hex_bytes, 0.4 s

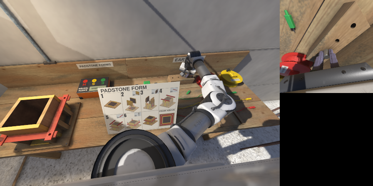R 369 574 613, 17 95 27, -85 0 52, 19. Base. Camera 647, 0 80 60, 100 0 0

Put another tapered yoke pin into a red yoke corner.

78580B677800800800FFF800800800
